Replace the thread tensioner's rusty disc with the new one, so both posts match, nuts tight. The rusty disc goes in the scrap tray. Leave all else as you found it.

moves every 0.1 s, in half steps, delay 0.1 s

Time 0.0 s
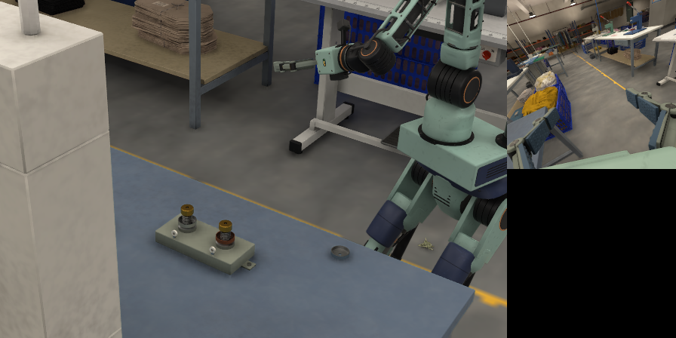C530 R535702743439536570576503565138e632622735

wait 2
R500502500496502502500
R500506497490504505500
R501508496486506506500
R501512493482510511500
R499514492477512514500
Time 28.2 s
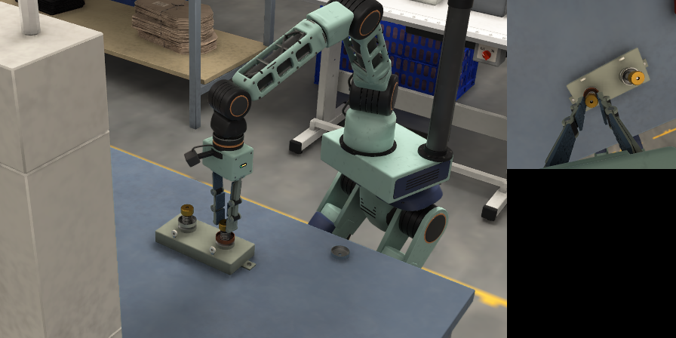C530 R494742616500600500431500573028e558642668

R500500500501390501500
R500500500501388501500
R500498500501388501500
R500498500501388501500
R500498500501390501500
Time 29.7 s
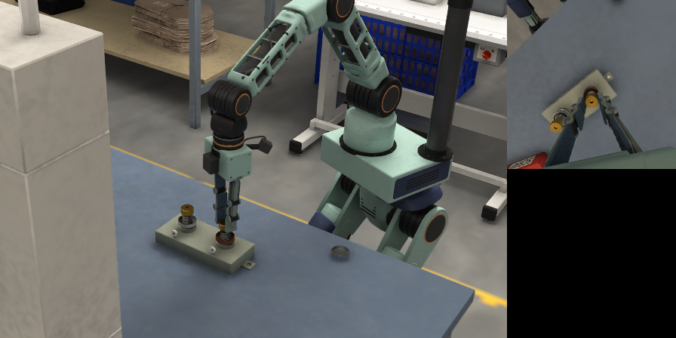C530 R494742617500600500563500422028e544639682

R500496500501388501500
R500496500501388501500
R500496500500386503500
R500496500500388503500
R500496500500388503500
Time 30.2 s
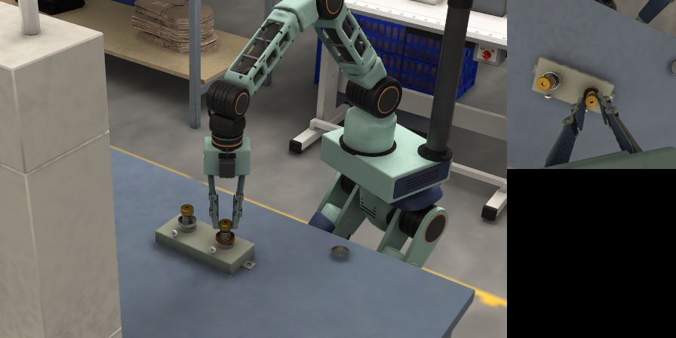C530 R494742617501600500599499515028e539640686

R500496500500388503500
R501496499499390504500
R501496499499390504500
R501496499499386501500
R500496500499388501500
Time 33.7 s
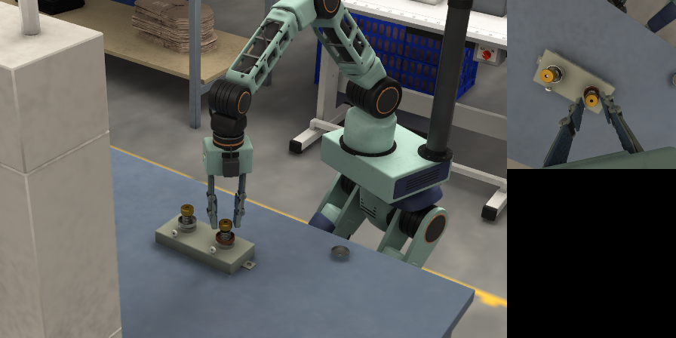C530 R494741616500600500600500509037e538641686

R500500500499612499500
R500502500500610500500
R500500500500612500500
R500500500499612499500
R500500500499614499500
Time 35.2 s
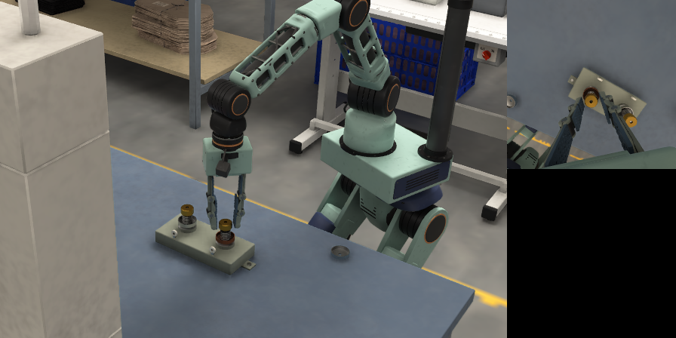C530 R494742616500600500400500491037e553640674

R500502500500588500500
R500500500500574500500
R500500503499566499500
R500500500500548500500e519506479
R500500500500520500500
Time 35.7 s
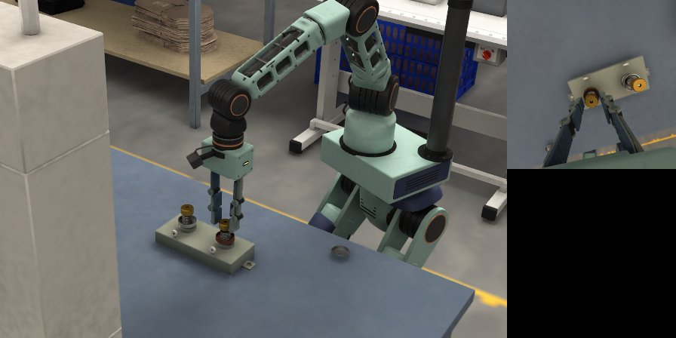C530 R494742616500600500425500566037e557641670

R501500499
R500500503500500500480
R500500500
hold
hold
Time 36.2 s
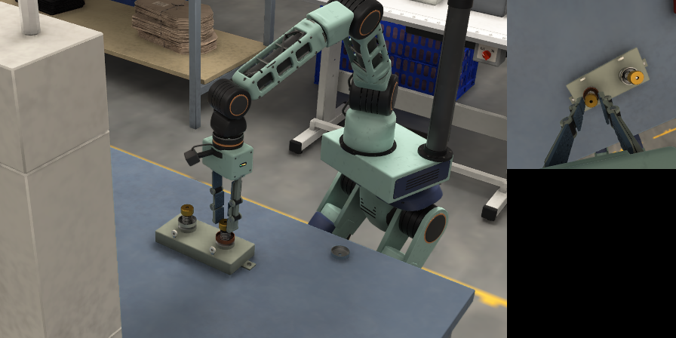C530 R494742616500600500431500573029e559642668

hold
hold
hold
hold
R500500500500452500500
R500500500501406501500
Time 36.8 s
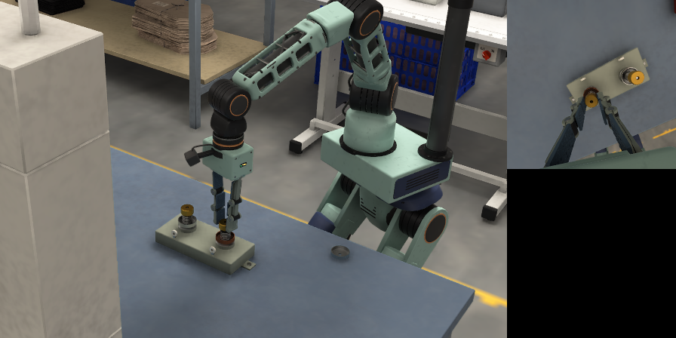C530 R494742616500600500431500573028e559642668

R500500500501392501500
R500500500501388501500
R500500500501390501500
R500498500501388501500
R500498500500388503500
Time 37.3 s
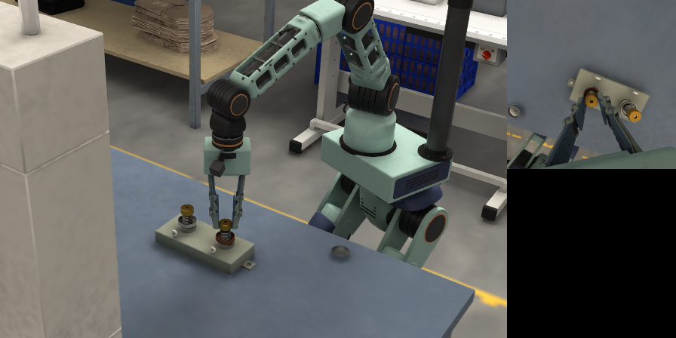C530 R494742616501600500401501485028e554640673

R500498500500388503500
R500498500500386503500
R500498500500388503500
R500498500500386503500
R500498500499388501500
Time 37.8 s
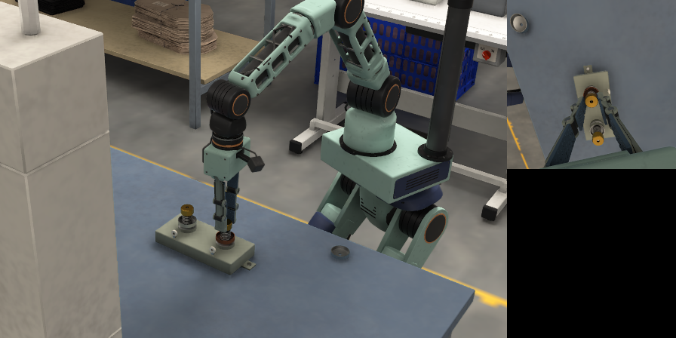C530 R494742616501600501464501407028e549640677

R500498500499388501500
R500498500499388501500
R500498500500388500500
R500498500501390501500
R500496500501388501500
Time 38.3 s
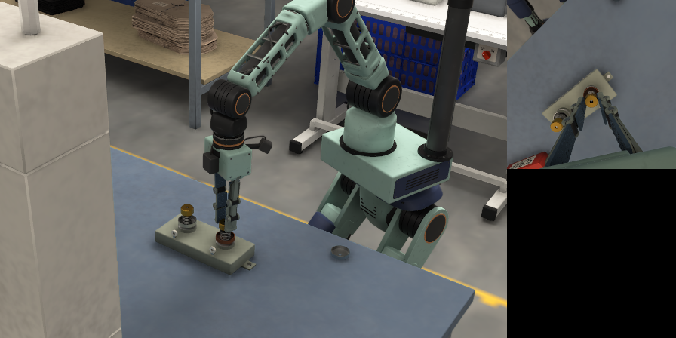C530 R494742616500600500562500422028e544639681

R500496500501386501500
R500496500501388501500
R500496500500388503500
R500496500500388503500
R500496500500386503500
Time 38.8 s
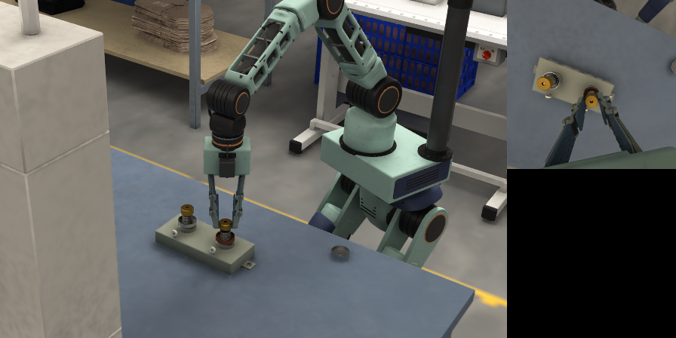C530 R494742617501600500599499514028e539640685

R500496500500388503500
R500496500500390503500
R500496500500388503500
R500496500500386503500
R500496500499388501500
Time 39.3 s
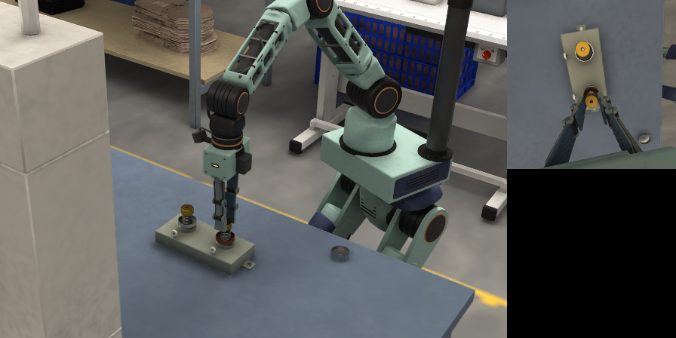C530 R494742616501600501536499593028e534642689

R500496500499388501500
R500496500499390501500
R500496500499392501500
R500496500499408501500
R500496500499428501500
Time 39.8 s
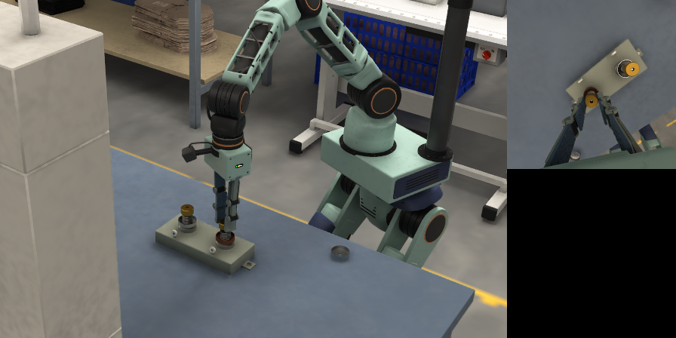C530 R494741616500600500438500579028e528645693

R500496500500436500500e477516514
R500496500500450500500e464526522
R500496500500474500500
hold
hold
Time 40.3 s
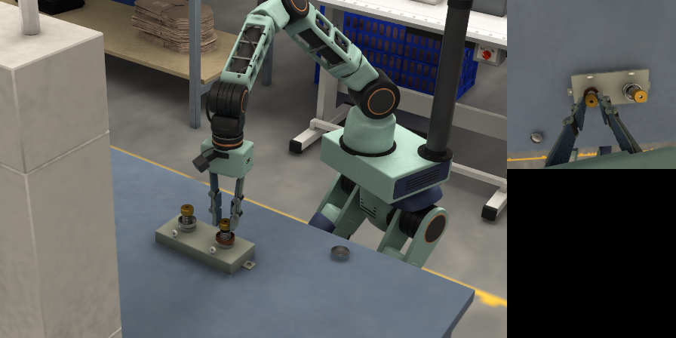C530 R494741616501600500408501538028e521649697

R500496500499502501510
R500496500499502501509
hold
hold
R501502501501504499500
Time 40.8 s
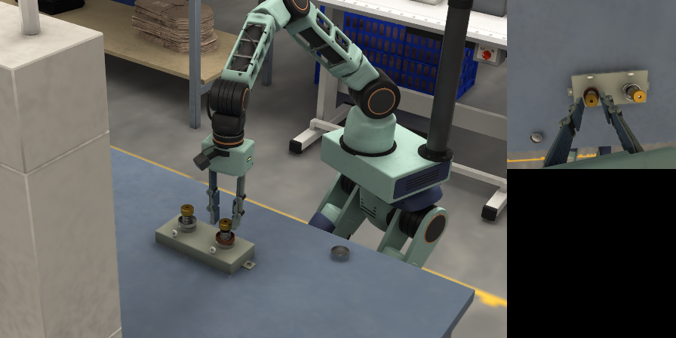C530 R494741616500600499408500539037e522649698

R501500501501542499500
R500500500500584500500
R501500499500608500500
R500500500499612499500
R499500499499610499500
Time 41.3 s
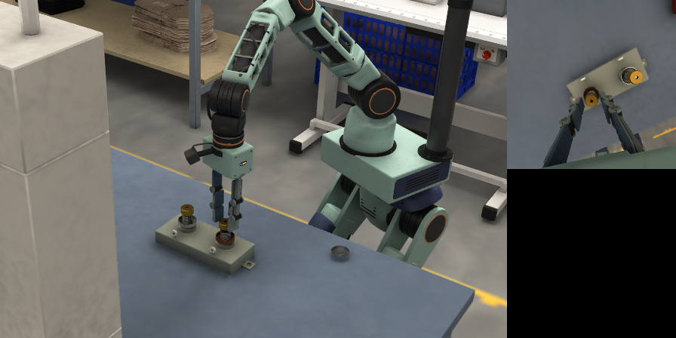C530 R494741616500600500440500580037e525646695

R500500500499610499500
R500500500500612500500
R500500500500612500500
R500500500499612499500
R500500500499610499500
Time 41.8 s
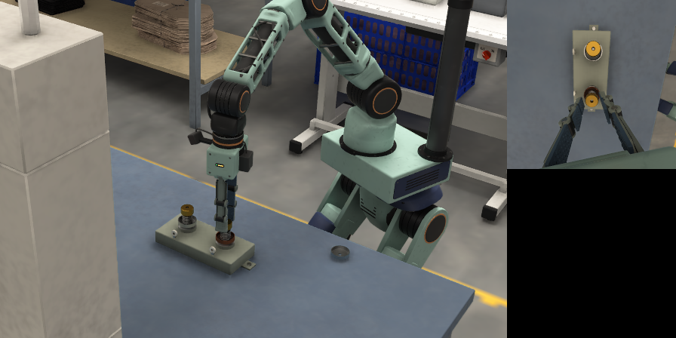C530 R494741616500600500539500592037e532643691

R500500500500612500500
R500500500500610500500
R500500500499610499500
R500500500499614499500e514496491
R500500500499612499500
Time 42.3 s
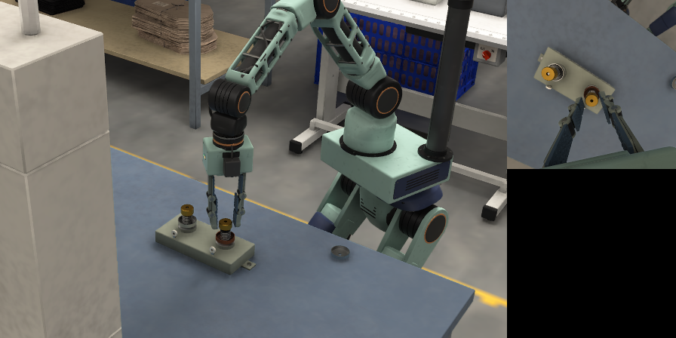C530 R494741616500600500599500514037e538641686

R499500501499610499500
R500500500499610499500
R500500500499612499500
R500500500499610499500
R500502500501610499500
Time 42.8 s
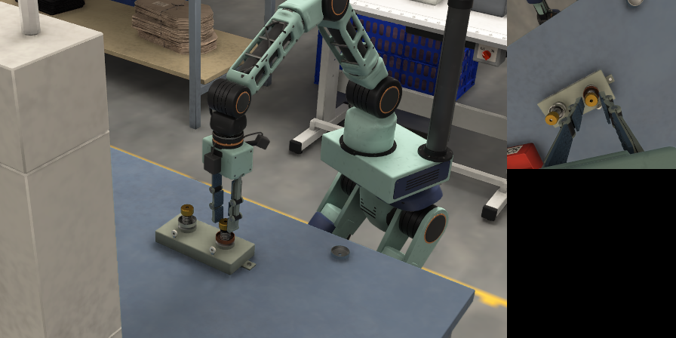C530 R494741616500600499560500420037e543640683

R500502500501612499500
R500502500499612499500
R500500500497612500500
R500500500499614499500
R500500500500612500500
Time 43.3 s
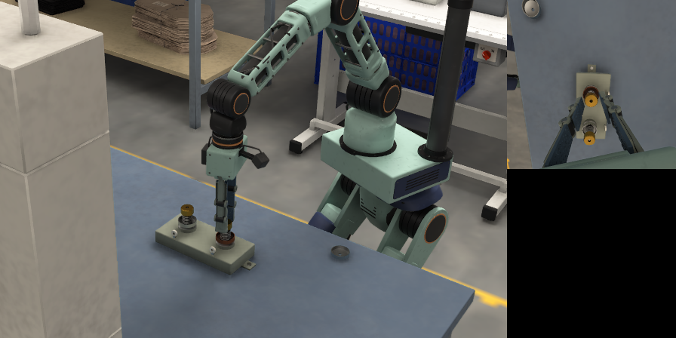C530 R494741616500600499462500408037e548639679

R500500500500606500500
R503500500500570500500
R500500500500526500500
hold
R500500500500500500480
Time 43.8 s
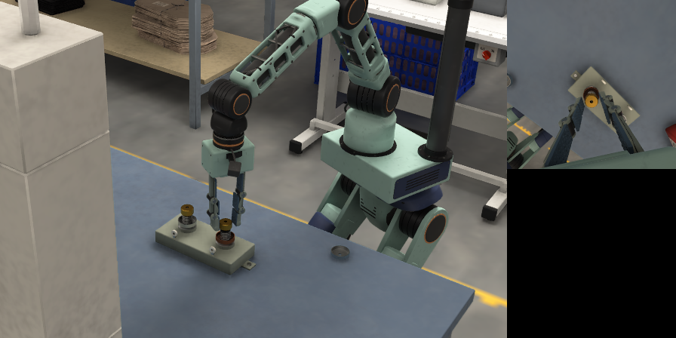C530 R494741616500600500410500457037e551640675

hold
hold
hold
hold
hold
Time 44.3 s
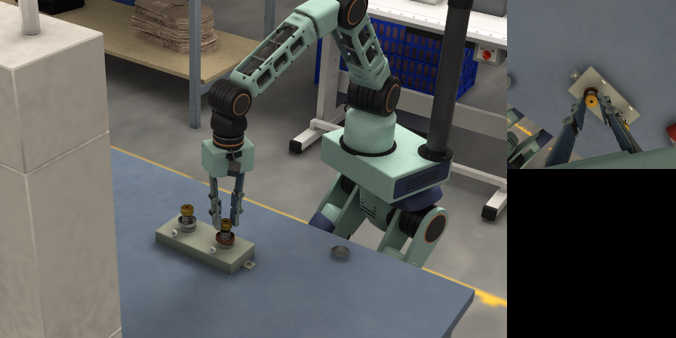C530 R494741616500600500410500457028e551640675

hold
hold
R500500500500454500500
R500500500500406500500
R500500500500388500500
R500500500501388501500
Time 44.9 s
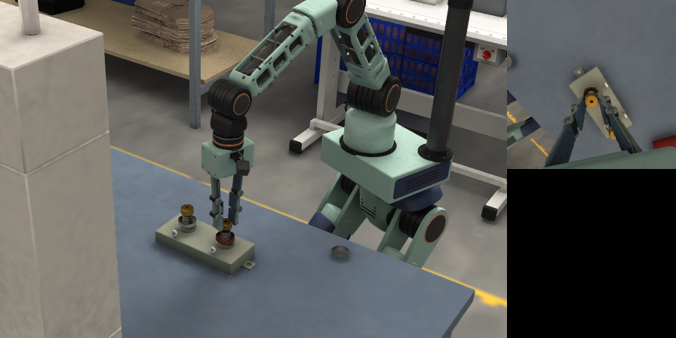C530 R494741616500600500429500430028e550640677

R500498500501386501500
R500498500501388501500
R500500500500386500500
R500500500500386500500
R500500500501390501500
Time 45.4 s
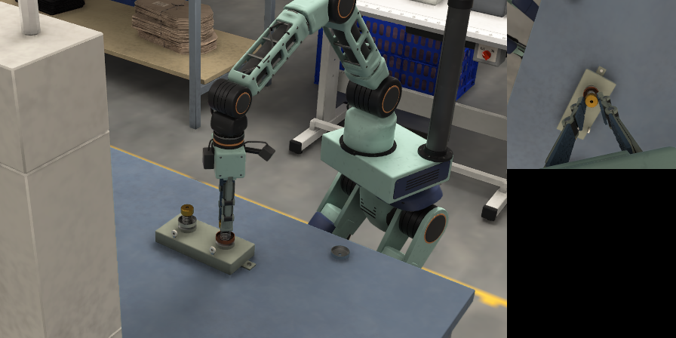C530 R494741616500600500526500404028e545639681

R500498500501388501500
R500498500501388501500
R500500500500388500500
R500500500500386500500
R500500500501390501500e474506520
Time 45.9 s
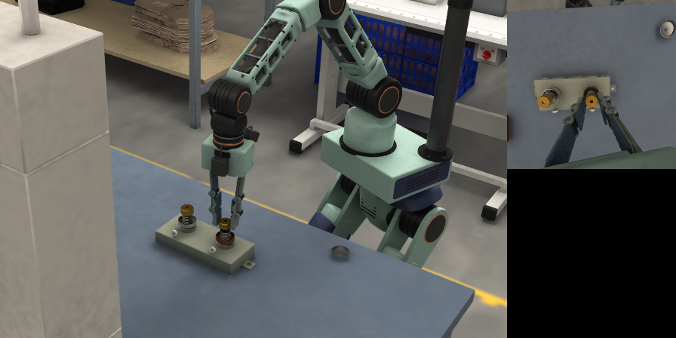C530 R494741616500600500597500474028e540640685

R500498500501388501500
R500498500501388501500
R500500500500390500500
R500500500500386500500
R500500500501388501500
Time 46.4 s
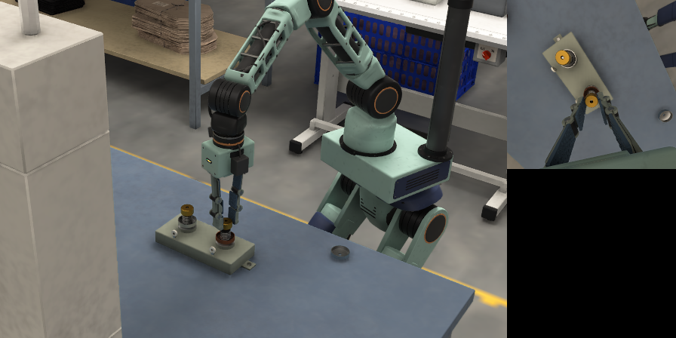C530 R494741616500600500571500571028e534642690

R500500500501386501500
R500498500501388501500
R500498500500390500500
R500500500500390500500
R500500500501388501500
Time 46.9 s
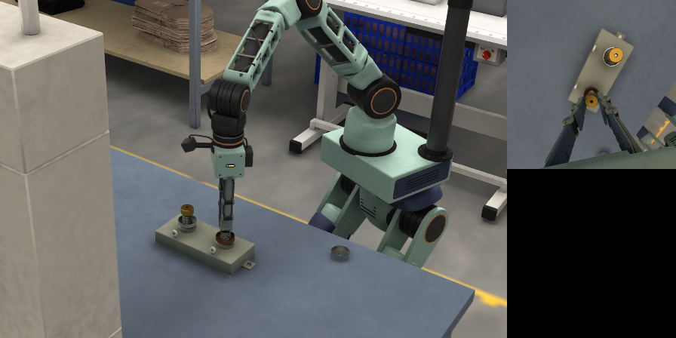C530 R494741616500600500475500597028e528645694

R500500500501390501500
R500500500500394500500
R499500501500434500500
hold
hold
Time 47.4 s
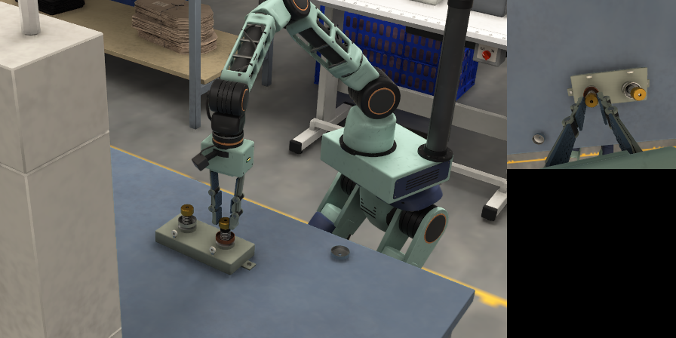C530 R494741616500600500408500540028e522649697

hold
R501496499e495504503
R501490499
R500478500
R504466498
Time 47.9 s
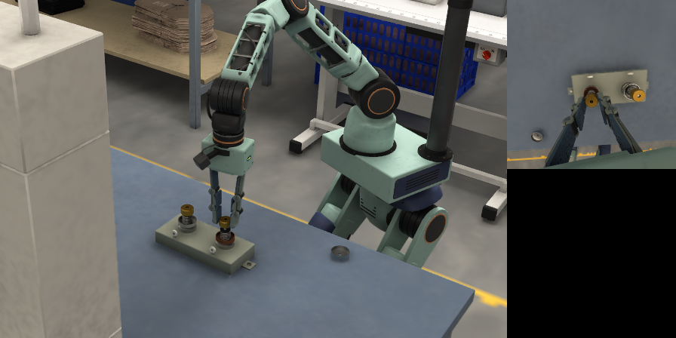C530 R494739616500600500408500539028e521649698

R515468489500502500500
R527482481500504500500
R539498471500506500500
R547510465500508500500
R547524465500510500500
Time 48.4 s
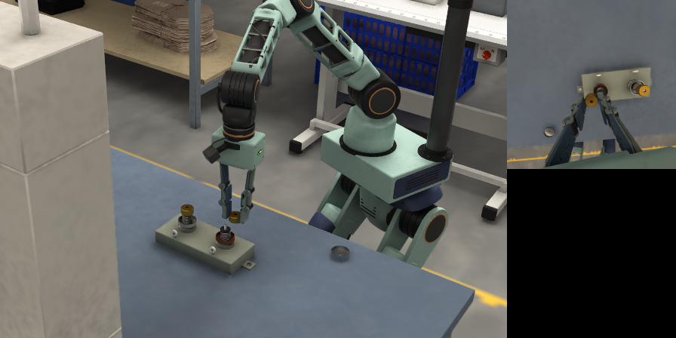C530 R501734611500600500409500542028e524647696

R542534468500510500500
R536544471499510499500
R534552474499510499500e491520476
R531556477499508499500
R531554477500508500500
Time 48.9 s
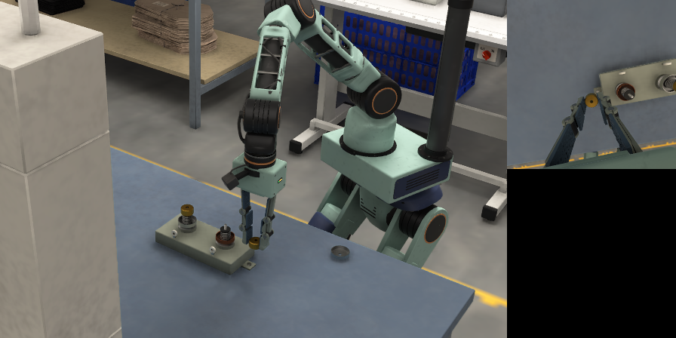C530 R511746603500600500414500550028e525650688

R526554480500508500500
R520552483499506501500
R514542491
R507528495499502499500
R501514499
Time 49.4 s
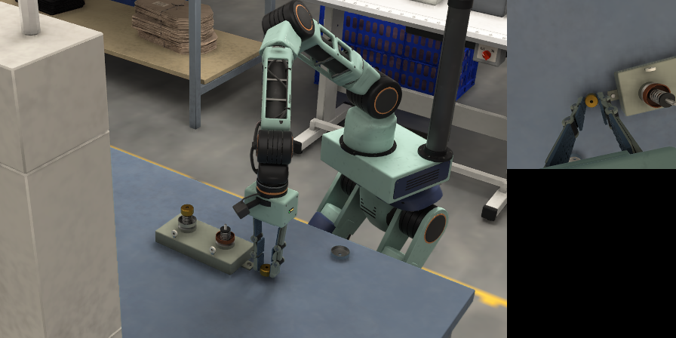C530 R517759599500600500416500555028e524655681

R500506500500500500500
hold
R500500500
hold
hold
R500500500500500500511
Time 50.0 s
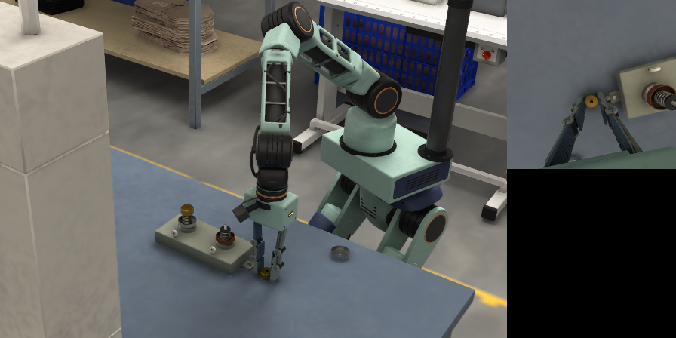C530 R517760599500600500416500555028e523656680

hold
hold
hold
hold
R500496500
R500488500
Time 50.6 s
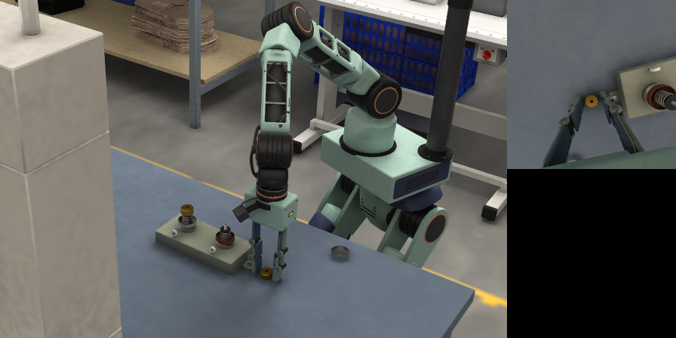C530 R517760599500600500416500555039e523656680

R497470503499502501500
R495454506497504503497
R485442514491506508500
R473438521484510512500
R462434531480514517500
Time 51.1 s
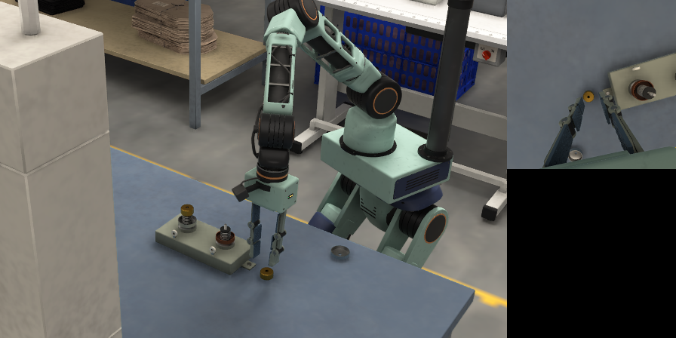C530 R515750601496600495418499558036e526650685

R457436534477518520500
R450448538477518520500
R447464541477516520500
R443484543480516520500
R450504541483514517500
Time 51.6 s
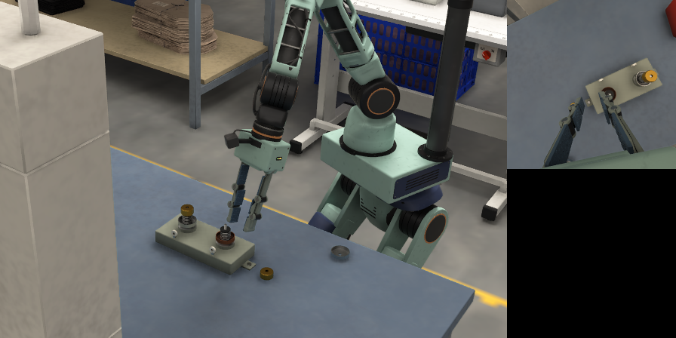C530 R501736611475594476429499570036e540634703

R462528528487510512500
R478542515492506506500
R492544506
R499534501
R500520500
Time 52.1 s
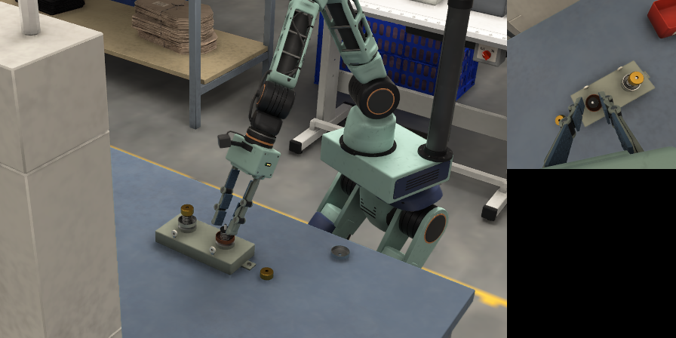C530 R494745617467590470434501575036e544631706

R500508500
hold
hold
R500500500500500500480
hold
hold
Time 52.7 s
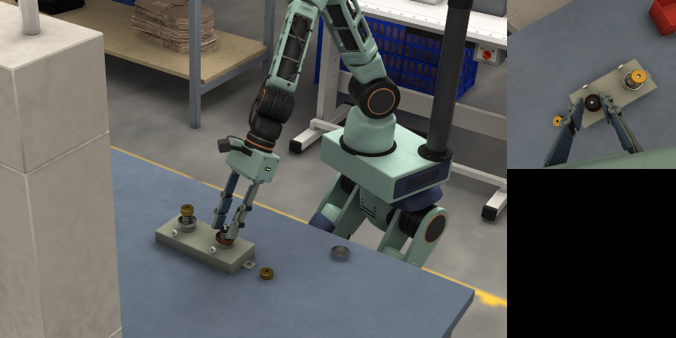C530 R494746617467590470434500575034e543632704

hold
hold
hold
R501500499500500500493
R501498499
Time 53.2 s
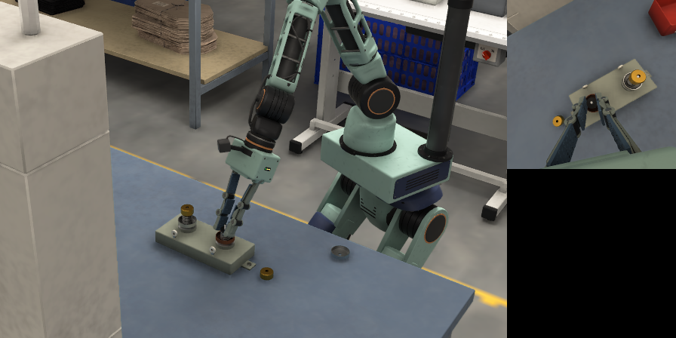C530 R494746617467590470434500575021e543632704

R500494500500500500504
R501488501
R503484500
R501488499
R501492499
